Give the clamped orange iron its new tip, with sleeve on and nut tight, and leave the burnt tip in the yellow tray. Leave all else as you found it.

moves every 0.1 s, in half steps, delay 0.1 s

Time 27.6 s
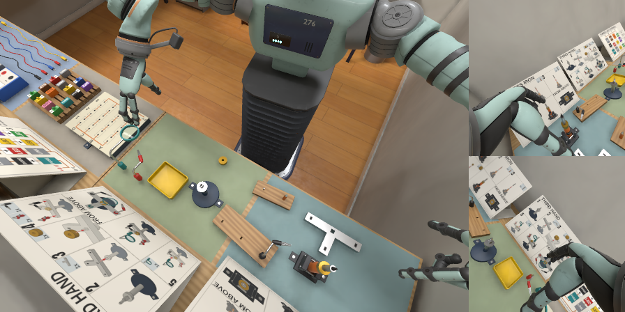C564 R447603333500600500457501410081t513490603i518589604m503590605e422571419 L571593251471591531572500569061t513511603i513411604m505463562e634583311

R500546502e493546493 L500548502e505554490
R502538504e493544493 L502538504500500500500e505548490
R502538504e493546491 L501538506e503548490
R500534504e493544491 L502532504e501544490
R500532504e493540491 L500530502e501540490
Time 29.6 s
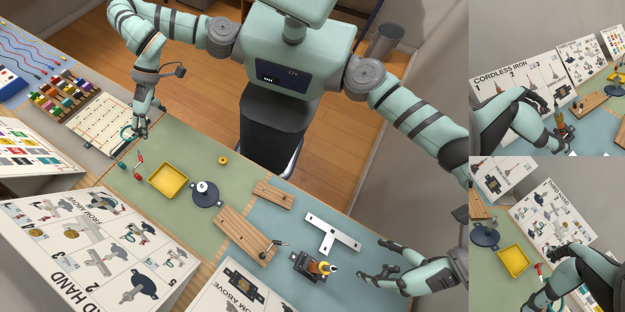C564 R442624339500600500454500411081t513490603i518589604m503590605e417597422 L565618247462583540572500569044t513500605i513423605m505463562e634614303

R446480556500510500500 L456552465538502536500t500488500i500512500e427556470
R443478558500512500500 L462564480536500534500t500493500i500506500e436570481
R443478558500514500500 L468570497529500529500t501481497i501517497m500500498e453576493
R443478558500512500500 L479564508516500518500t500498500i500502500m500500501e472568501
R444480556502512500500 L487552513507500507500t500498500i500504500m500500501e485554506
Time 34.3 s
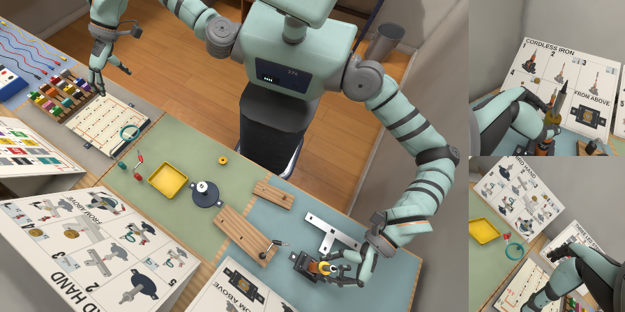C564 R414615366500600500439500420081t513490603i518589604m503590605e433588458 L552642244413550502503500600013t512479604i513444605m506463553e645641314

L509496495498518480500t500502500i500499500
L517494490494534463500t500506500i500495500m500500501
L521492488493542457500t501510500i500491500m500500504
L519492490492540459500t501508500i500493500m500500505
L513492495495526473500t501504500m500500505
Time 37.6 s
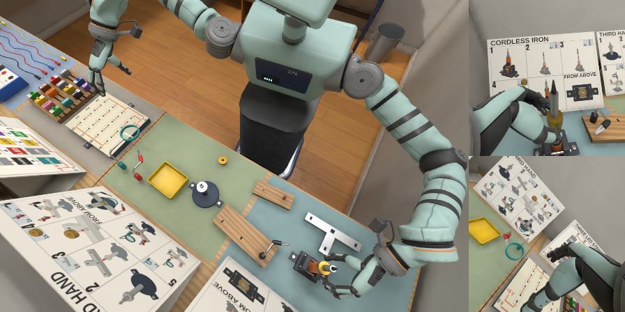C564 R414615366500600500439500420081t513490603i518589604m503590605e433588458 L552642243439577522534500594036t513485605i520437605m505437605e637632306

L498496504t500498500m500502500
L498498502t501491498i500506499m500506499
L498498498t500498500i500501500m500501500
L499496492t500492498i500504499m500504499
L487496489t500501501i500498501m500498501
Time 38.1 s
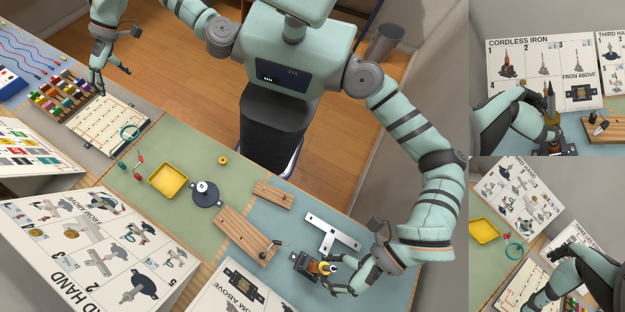C564 R414615366500600500439500420081t513490603i518589604m503590605e433588458 L551642243439576522534500594027t513482604i520442605m505442605e637632305

L467498486t500499500i500498500
L469498505
L493498544t500492499i500499500
L519496544t500493499
L537494508t500498500
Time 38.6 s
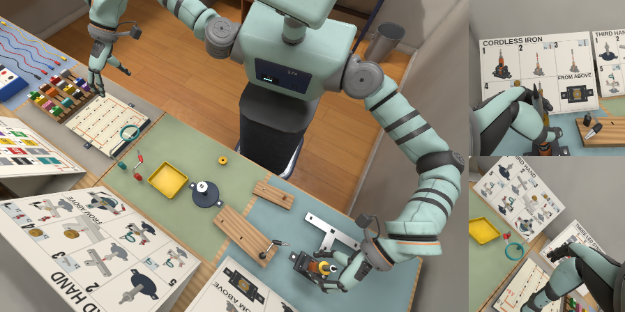C564 R414615366500600500439500420081t513490603i518589604m503590605e433589458 L547642247440577522534500594029t513482604i520440605m505440605e635632304

L547496489
L557498496t500501500
L540498486m500506498
L501496454i499509499
L473496457m500501500
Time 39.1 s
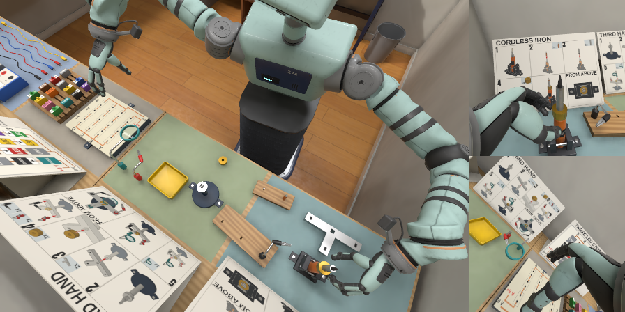C564 R414615366500600500439500420081t513490603i518589604m503590605e433588458 L557642243439576522534500594030t513481604i520438606m505440605e641630308

L464498500i500501500
L463498522i500499500m500499500
L455498511498500500500
L460498516t507495501
L487498545t506489500
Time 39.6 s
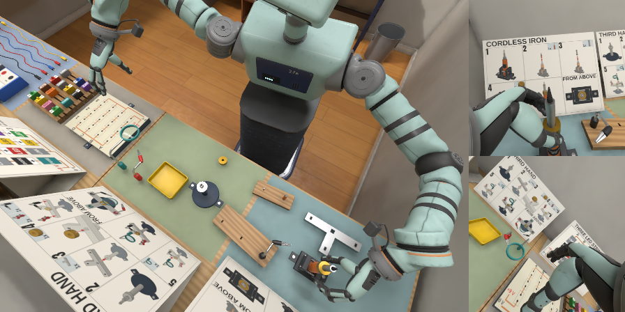C564 R415614367500600500439500420081t513490603i518589604m503590605e433588458 L548641242440577522534500594037t510489605i520440605m506440605e633632303

L517500544
L539494508t500498500
L549494489
L557496496t499501500m499505499
L540498486t499501500m499506499
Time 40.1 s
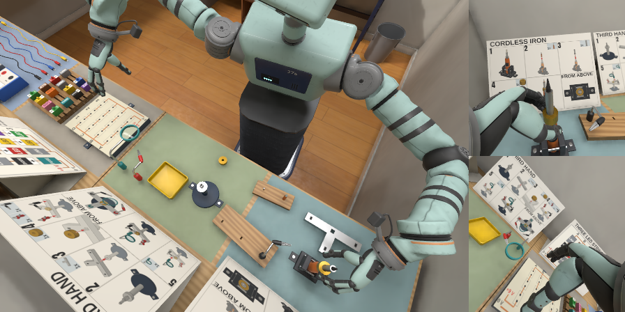C564 R414615366500600500439500421081t513490603i518589604m503590605e433588458 L554642245440577522534500594033t514481605i521434606m506436606e639630307

L499496454i499509499
L471496457m500501500
L466498500i500501500
L465498522m500499500
L455498511t504498500
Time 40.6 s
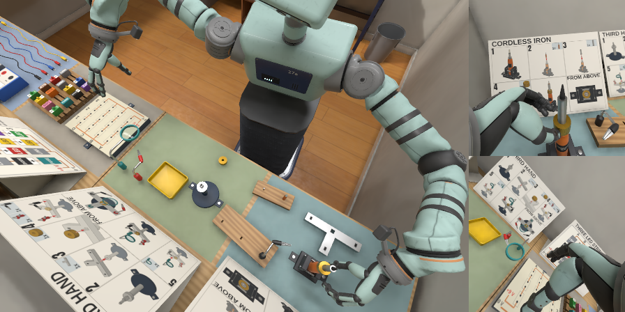C564 R414615366500600500439500420081t513490603i518589604m503590605e433588458 L552641240440577522534500594031t508484604i520441605m505441605e635631304

L460498516t506494500
L487500545t506489499
L517500544t503492499
L537494508t500498500
L547494489t499501500e513506511
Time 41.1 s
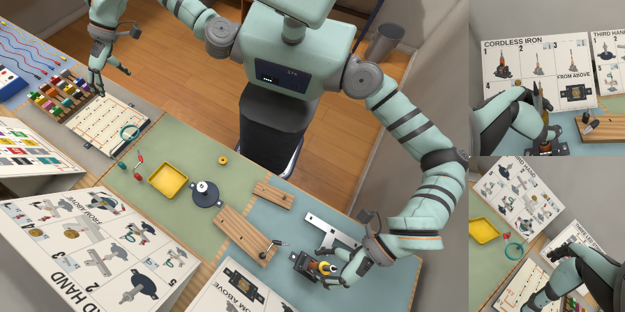C564 R414615366500600500439500421081t513490603i518589604m503590605e433589458 L548642247440577522534500594028t514480604i520440605m506437606e637630306

L557496496m500505499
L540498486m500506498
L501496454i498508499m500503499
L473496457i499505499
L464498500i500501500m500499501
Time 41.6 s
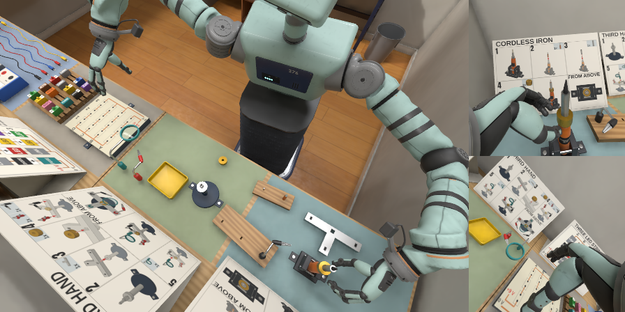C564 R415615367500600500439500421081t513490603i518589604m503590605e433588458 L555641240440577522534500594028t513481604i520440605m506441605e638631306

L463498522
L455498511
L462498516t506494501
L487498545t506489500
L517498544t503492500
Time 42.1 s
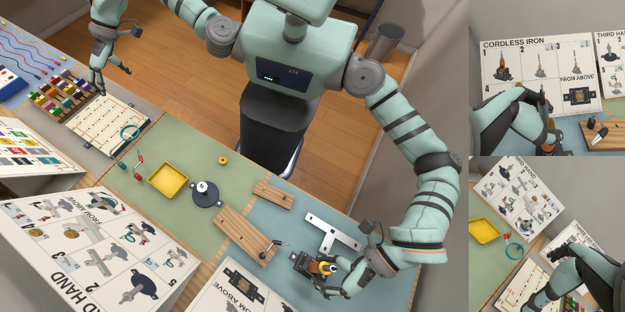C564 R414615366500600500439500421081t513490603i518589604m503590605e433588458 L546642244440577522534500594032t512484605i520440605m506440606e632632303

L537494508t500498500
L550496487t499501500
L557498496m499505498
L540498486m499506498
L501496454i498508499
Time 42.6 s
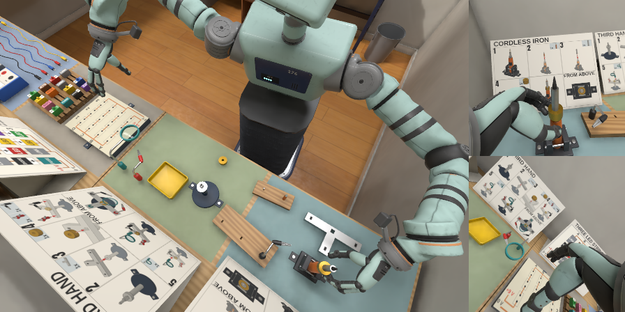C564 R414615366500600500439500420081t513490603i518589604m503590605e433588458 L556642245440577522534500594032t513481605i521434606m505439605e641630308

L471496457m500501500
L464498500i500501500m500499500
L477496530
L489498531
L494498519t505497500
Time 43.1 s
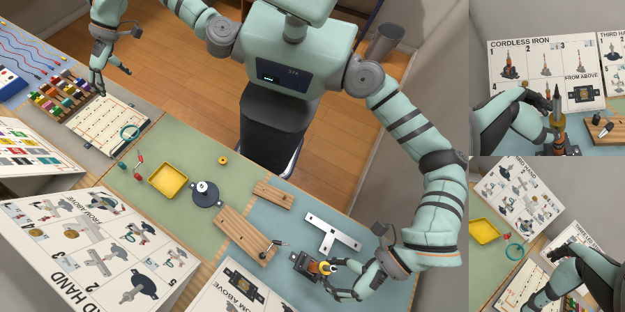C564 R414615366500600500439500420081t513490603i518589604m503590605e433588458 L552641242440577522534500594031t510484605i520440605m505440605e636631305

hold
Lt500499500
hold
R502496502 Lt499500500
hold
hold
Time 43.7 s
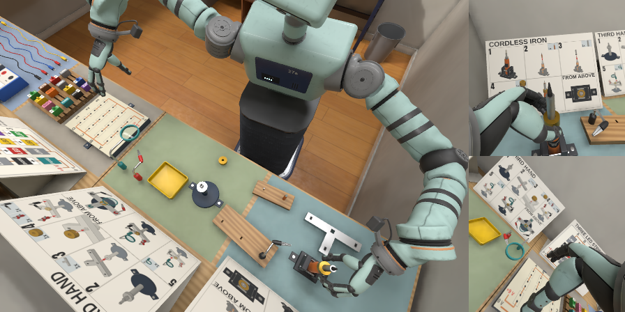C564 R414615366500600500439500420081t513490603i518589604m503590605e433588458 L551641244440577522534500594029t513482605i520440605m505440605e637631305

L504496502
hold
hold
hold
L498496496
L493496489
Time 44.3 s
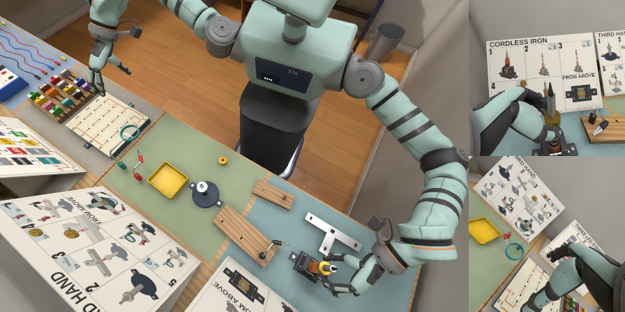C564 R414615366500600500439500420081t513490603i518589604m503590605e433588458 L551641244440577522534500594029t513481605i520440605m505440605e637631306

L477496487
L464496494
L479498526t501493499
L506498553t501491499
L529496529t501496499
